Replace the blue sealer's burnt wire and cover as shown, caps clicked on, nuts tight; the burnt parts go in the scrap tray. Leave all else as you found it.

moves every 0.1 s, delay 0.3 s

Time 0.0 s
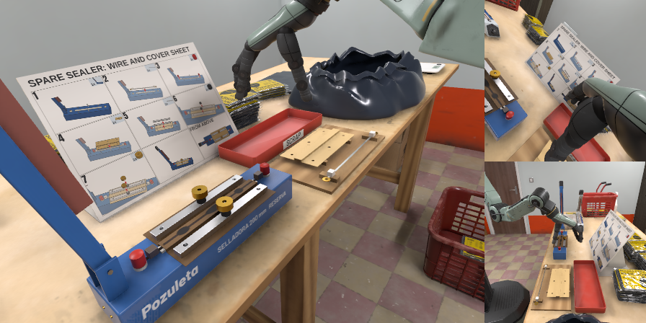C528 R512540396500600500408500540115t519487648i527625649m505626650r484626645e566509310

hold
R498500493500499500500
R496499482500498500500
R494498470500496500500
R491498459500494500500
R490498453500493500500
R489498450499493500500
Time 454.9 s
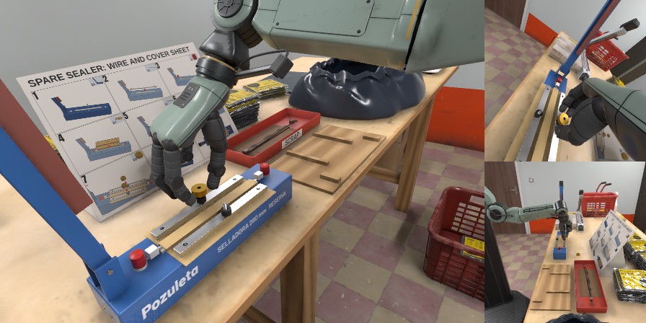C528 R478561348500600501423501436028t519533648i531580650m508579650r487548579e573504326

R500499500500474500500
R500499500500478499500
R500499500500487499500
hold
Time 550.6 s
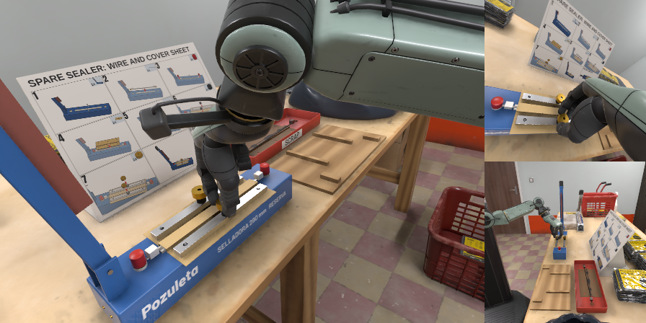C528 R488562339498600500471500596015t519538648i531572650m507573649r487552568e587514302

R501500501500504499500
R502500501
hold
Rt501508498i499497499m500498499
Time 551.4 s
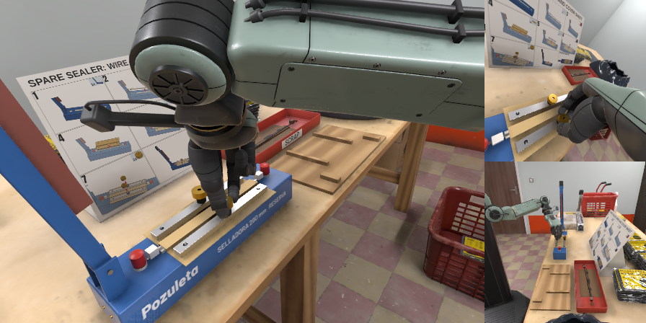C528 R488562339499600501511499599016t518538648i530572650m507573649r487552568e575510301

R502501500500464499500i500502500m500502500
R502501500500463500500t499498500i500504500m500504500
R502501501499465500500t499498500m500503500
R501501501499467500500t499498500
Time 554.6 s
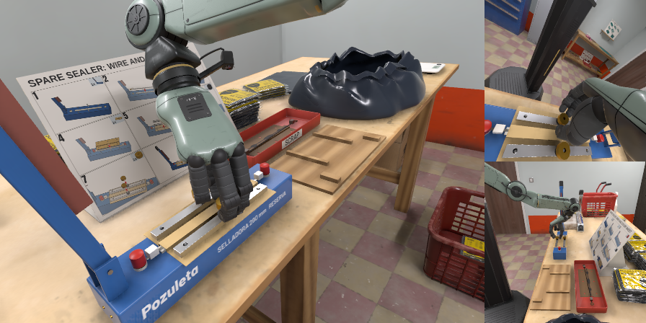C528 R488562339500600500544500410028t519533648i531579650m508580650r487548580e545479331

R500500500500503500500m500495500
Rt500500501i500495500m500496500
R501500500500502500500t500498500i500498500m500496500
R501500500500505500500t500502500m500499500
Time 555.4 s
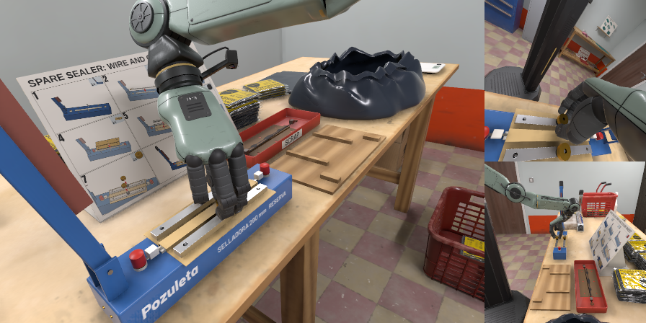C528 R488562339500600500538500408020t519534649i531574650m508573650r487548580e547481331

R501500500500539500500m500492497r500500497
R500500500500540500500r500500497
R501500500500541501500i499492498r500501497
R501500500500542501500
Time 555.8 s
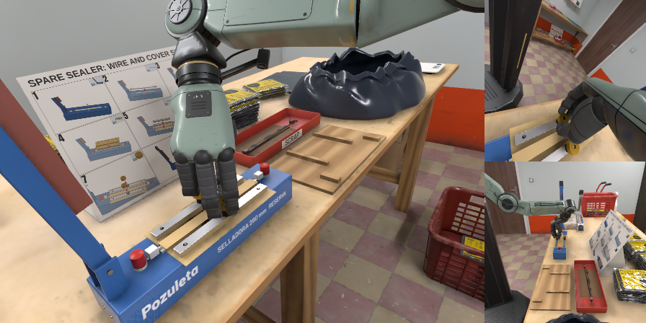C528 R488562339500600501493501400017t519537648i531573650m508573649r487548575e560494330

R501500500500542501500r500501497
R501500500500540501500
R501500500501538501500r500501497
R501500500501536501500
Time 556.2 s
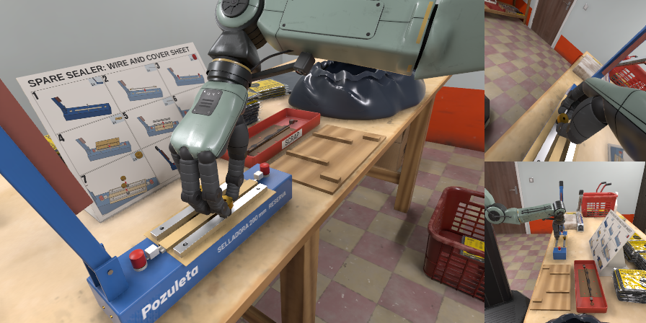C528 R488562339501600500436501423017t519537648i531573650m508573650r487549571e577507323

R501500500501534501500
R501500500500532500500r500501499
R500500500501531500500
R500500500501530500500
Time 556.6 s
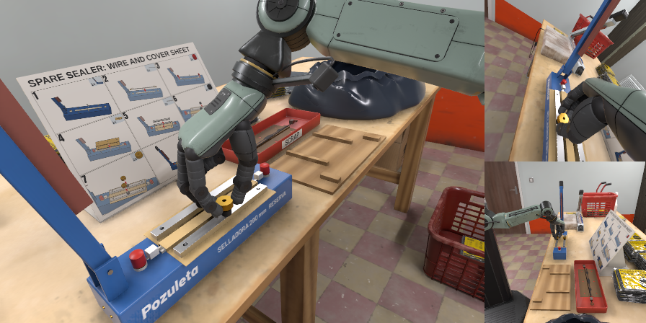C528 R488562339500600500404500471017t519537648i531573650m508573650r487550568e591515313

R501500500501530501500
R500500500501529500500
R500500500501529500500
R500500500501529500500
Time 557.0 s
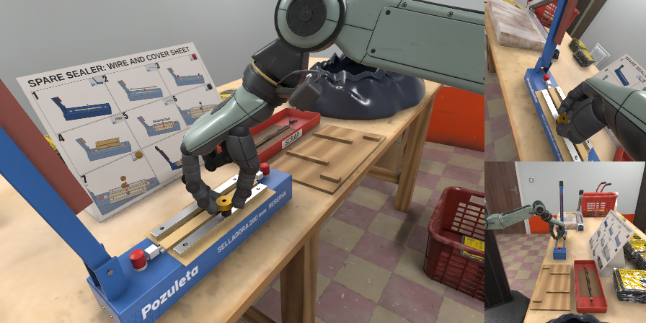C528 R488562339500600500402501518017t519537648i531573650m508573650r487551567e597517307

R500500500500530500500
R500500500500531500500
R500500500500532500500
R500500499500534499500
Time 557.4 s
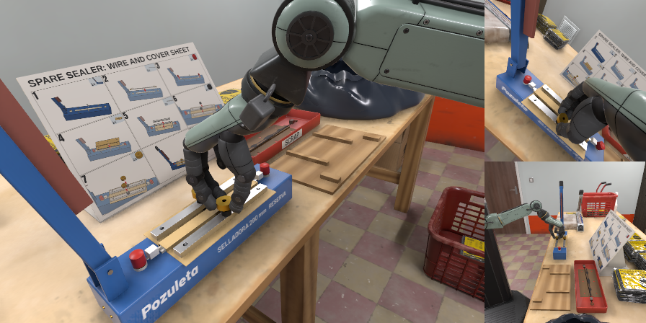C528 R488562339500600500419500559017t519537648i531573650m508572649r487551567e598517304

R500500500500536499500
R500501500500537499500
R500500500500536499500
R500500500500529499500
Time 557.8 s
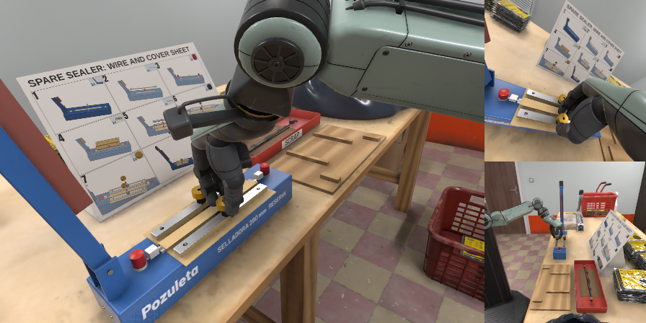C528 R488562339500600500457500590017t519537648i531573650m508572649r487551567e590515302

R500500500500515499500
hold
R500500500500500500500t502513497i498493498m500494498
Rt501510498i499495498m500496498
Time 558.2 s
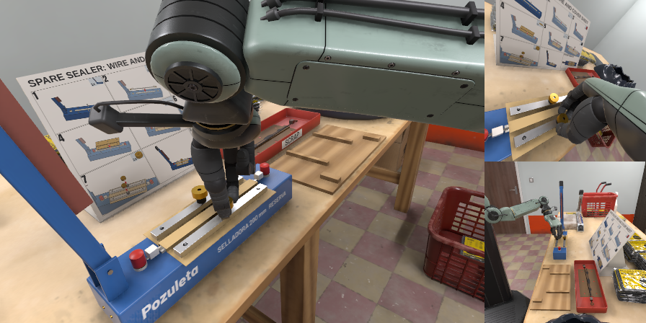C528 R488562339500600500508500600017t519537648i531573650m508572649r487551567e576510301

hold
Rt501506499i499497499m500497499
R500500500500499500500t500501500i500499500m500499500
R500500500500493500500t500500499i500500501m500501500
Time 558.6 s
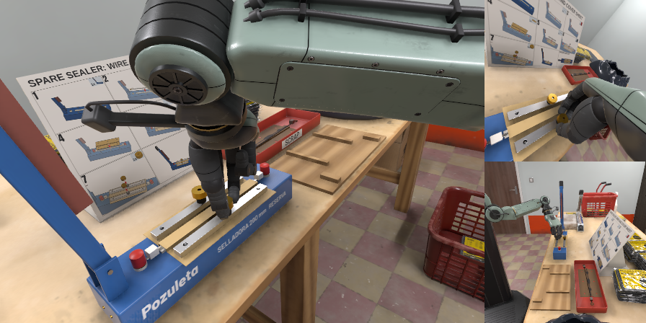C528 R488562339500600500511500599017t519536648i531573650m508572649r487551567e575509301

R500500500500480500500t500499500i500501500
R501501500500469500500m500501500
R501500500500464500500t500499500i500501499m500501500
R501500500500464501500t500497500i500503500m500504500
R500500500500465501500i500503500
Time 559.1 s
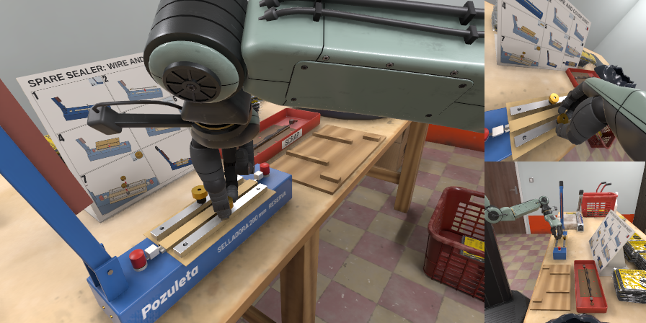C528 R488562339500600500497500600020t519535648i531574651m508574650r487551567e579511301

R500500500500467500500t500499500
R500500500500468501500i500502500m500503500r500498505
R500500501499469501500r500497508
R501500501499471501500r500497508
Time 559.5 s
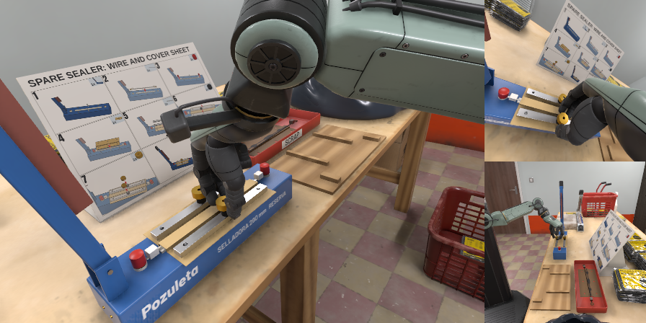C528 R488562339501600500446500584026t519532648i531577650m508577650r487551567e592516302

R500499500500472501500r500499506
R500501500500471500500m500502501
R499501501499471500500
R499501501499471500500
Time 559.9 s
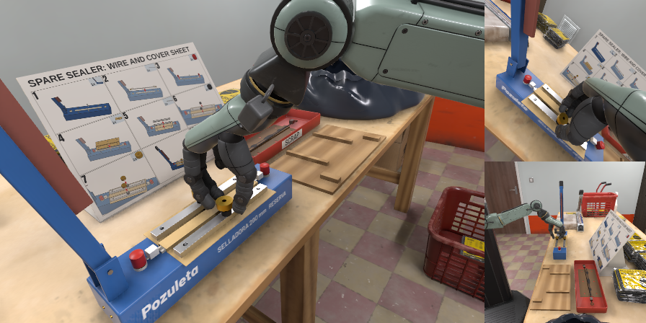C528 R488562339500600500413500550027t519533648i531579650m508578649r487548575e598517304

R500500501499470500500r500500501
R500499501499469500500
R500499500500469500500r500500502
R500500500500467499500
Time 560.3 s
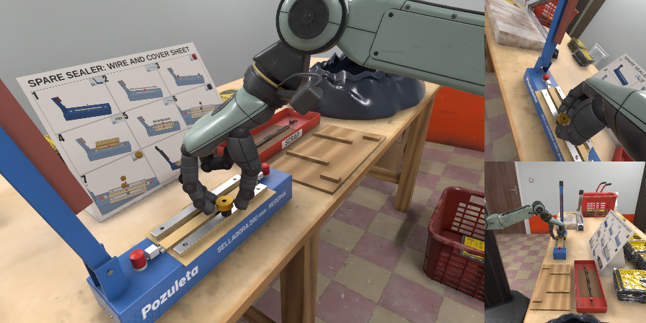C528 R488562339500600501400500508028t519533648i531579650m508580650r487548578e597517308

R500500500499464499500
R500500501499461499500
R500500501500460499500
R500499501500459499500
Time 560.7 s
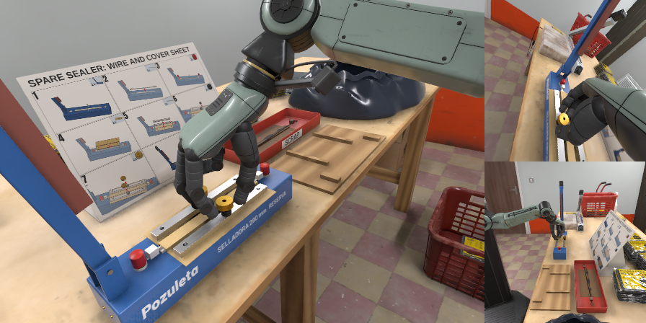C528 R488562339500600501408500460028t519533648i531579650m508580650r487548580e589514314

R500499500499458499500
R500499499499458499500
R500499500500460499500
R500499500501462498500
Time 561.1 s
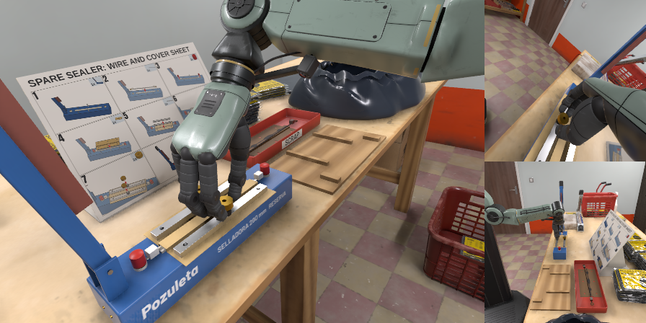C528 R488562339499600501447500415028t519533648i531579650m508580650r487548580e574505324

R500499499501465498500
R500499499500468499500
R500499500500472499500
R501498500501483499500
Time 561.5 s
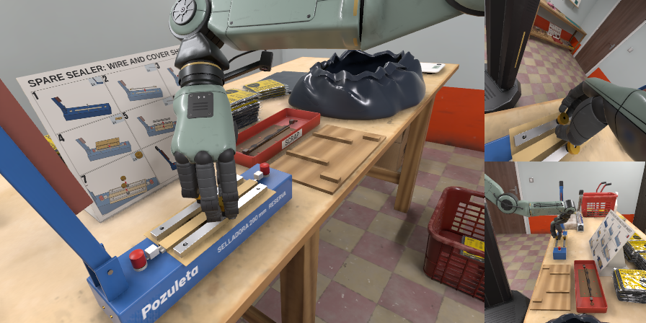C528 R488562339499600500506500400028t519533648i531579650m508580650r487548580e557491331

hold
hold
Ri500499500m500499500
R500500500500501500500t500503500i500496500m500496500
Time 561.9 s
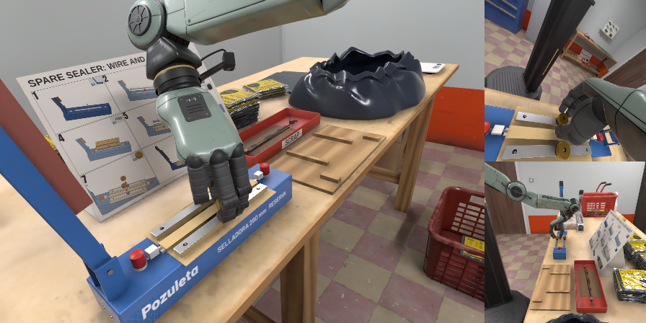C528 R488562339500600500544500410028t519533648i531579650m508580650r487548580e545479331

R500500500500502500500t500504500i500495500m500494500
R500500500500503500500t500504500i500494500m500494500
R500500500500503500500t500504500i500494500m500494500
R501500500500502500500t500499500i500494500m500499500
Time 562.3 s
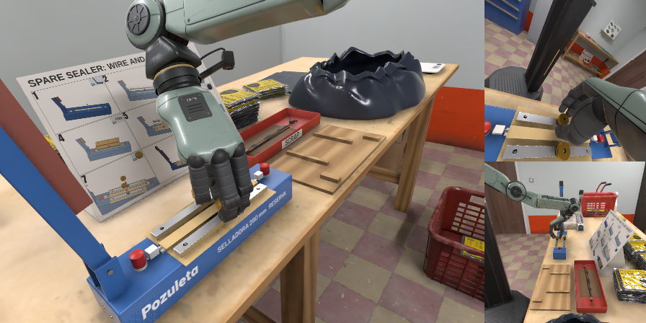C528 R488562339500600500544500410026t519533648i531578650m508579650r487548580e545479331

R501500500500504500500t501505499i499498499m500497498r500500499
R500500501500515500500t501511497i499496498m500495497r500500497
R500500501500526500500t502515496i499496498m499493497r500500496
R501500500500532500500t502511497m499495498
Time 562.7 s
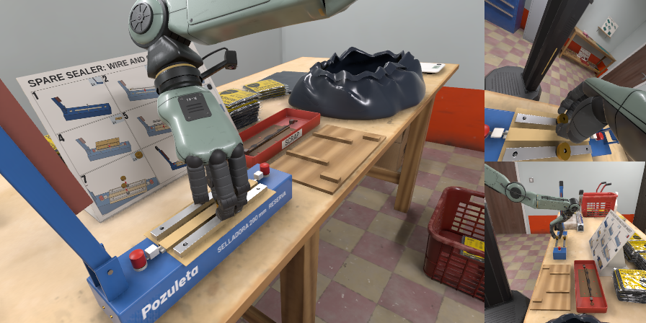C528 R488562339500600500540500408019t519535649i531572651m508574651r487548580e546480331

R501500500500536501500t502511497i498494498m500494498r500500496
R501500500500538501500t502512497m500493498
R501500500500540501500t502513496i498493497m500493497r500500497
R500500500500541501500t503513496r500501497
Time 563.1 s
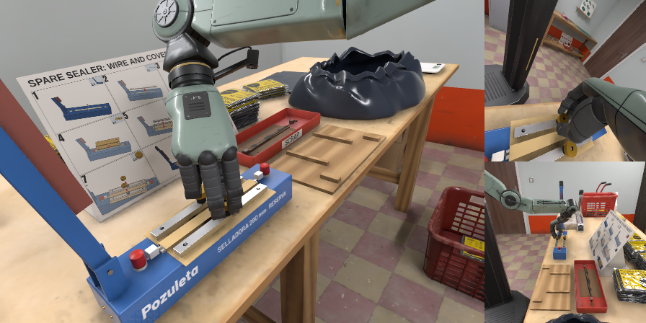C528 R488562339501600501507501400016t519538648i531572650m508573650r487548576e556491331

R500500500500541501500r500501497
R501500500500541501500
R501500500500540501500i499493498r500501497
R500500500500539500500
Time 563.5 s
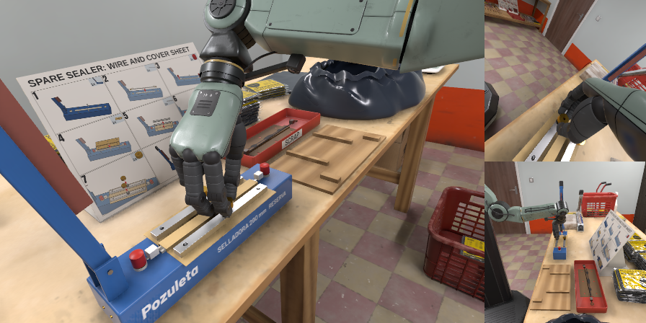C528 R488562339501600501449501414016t518538648i531572650m508573650r487549572e573505325

R500500500500537500500
R501500499501533501500r500502499
R501500499501531501500
R500500500501531500500
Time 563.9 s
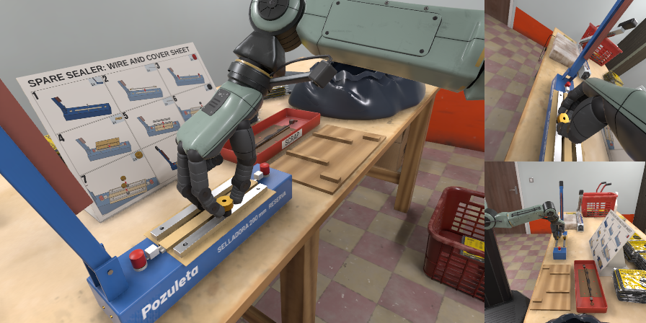C528 R488562339501600499409501459016t519538648i531573650m508573650r487550568e588513315

R500500500501530500500
R500500500501529500500
R500500500501529500500
R500500500501529500500
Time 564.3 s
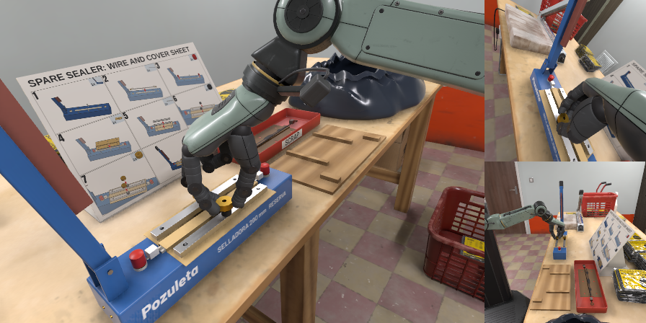C528 R488562339500600499400500507016t519538648i531573650m508573649r487552567e597517308

R500500500501529500500
R500500500500530500500
R500500500500531500500
R500500500500532499500
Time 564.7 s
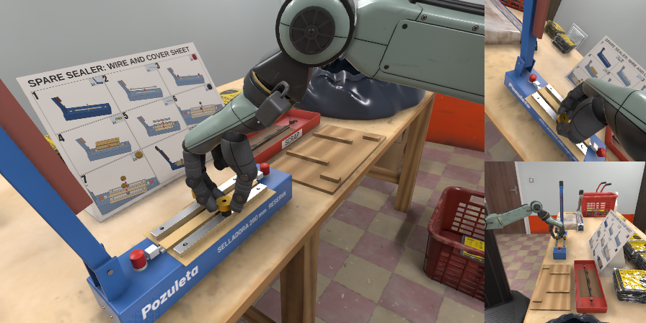C528 R488562339500600500413500550016t519538648i531573650m508573649r487552567e598517304

R500500500500534499500
R500500500500536499500
R500500500500537499500
R500500500500536500500
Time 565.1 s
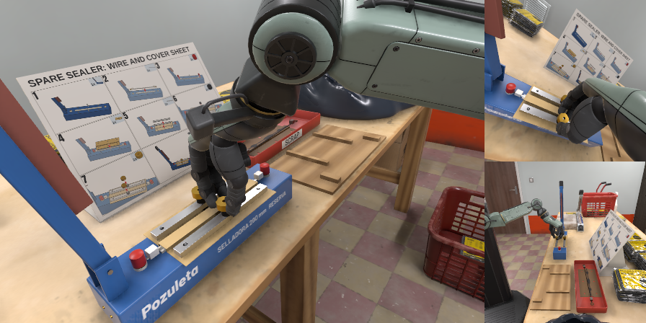C528 R488562339500600500446500584016t520538648i531573650m508573649r487552567e593516302

R500499500501529500500
R500499500500515499500
R500499500500504499500
hold
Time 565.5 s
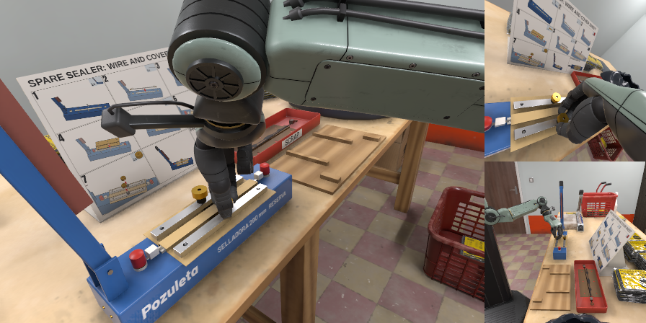C528 R488562339499600500498500600015t520538648i531572650m508572649r487552567e579511301

hold
R501500500500499500500t501508498i499496499m500497499
R501500500500496500500t500501500i500499500m500499500
R501500500499484500500t500499500i500501500m500501500
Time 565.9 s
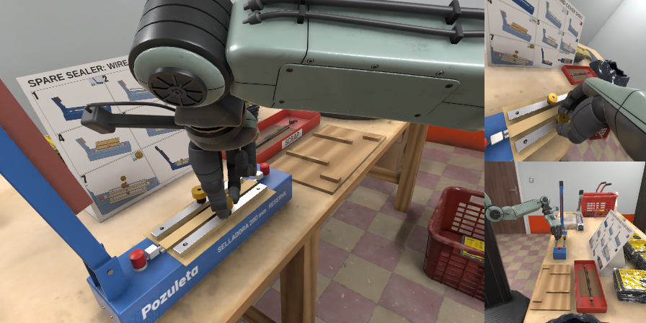C528 R488562339500600501512499599016t519538648i531572650m508572649r487552567e575509301

R501500500499471500500
R501500500500465500500t500499500i500501500m500501500
R500500500500464500500i500501500m500501500
R500500500500465501500t500497500i500503500m500504500
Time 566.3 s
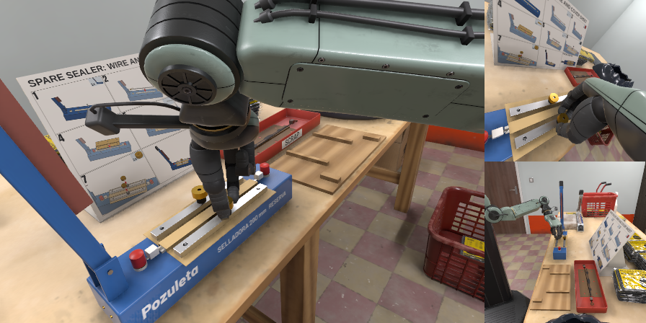C528 R488562339500600500500500600018t520536648i531573650m508573650r487552567e578511301

R500500500500466501500
R500500500500467501500t500498500i499502499m500502500
R500500500500469501500t500501500m500501500r500499501
R500500500499471501500t500501500i500502500m500502500r500498506
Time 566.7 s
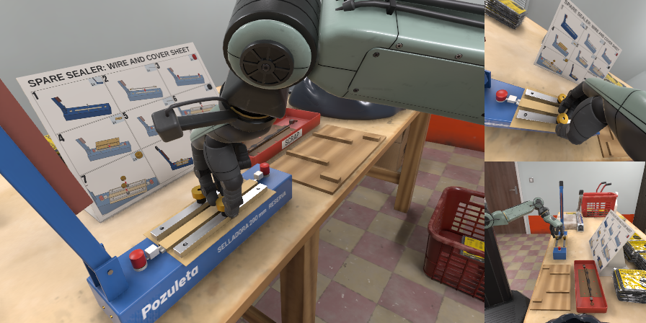C528 R488562339501600500450500586022t520535648i531576650m508575650r487552567e591516302

R500499501499471501500r500497508
R500500501500471501500t500499500r500498508
R499501500500471500500
R499501500499471500500m501503501
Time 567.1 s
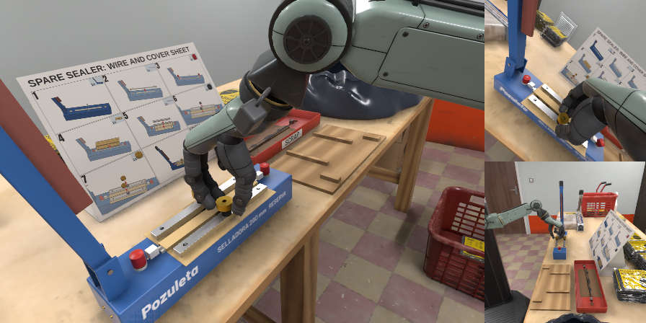C528 R488562339501600500416500554025t520534648i531578649m508577649r487551569e598517304

R499500500499470500500
R500500501499469500500r500500501
R500500501499469500500r500500502
R500499500499467500500
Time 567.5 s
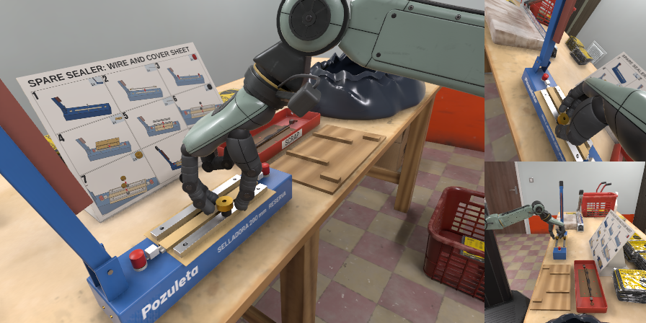C528 R488562339500600501401500512027t520533648i531579650m508579650r487549577e597517307

R500499500500465499500
R500500501500463499500r500500501
R499500500499460499500
R499500500499459499500
